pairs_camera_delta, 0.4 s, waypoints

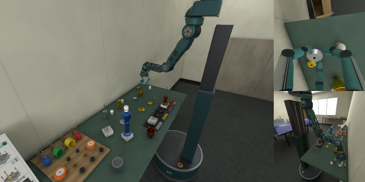R 89 -99 1544, 5 88 48, 36 43 -83, 44, tips 0 -35 152, 19 11 149, -30 17 152. Base. Camera 697, 1 -88 -47

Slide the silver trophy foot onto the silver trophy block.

position x=-18 y=+22 z=-164 rotation rx=+0.0 ry=-12.0 rz=-10.4 grip=-15 thumb thumb_x=+0 thumb_y=+9 thumb_z=-2 index index_x=+0 index_y=+0 index_z=+0 middle middle_x=+13 middle_y=-7 middle_z=-4 | base forward=+0 left=+0 turn_left=+0.0
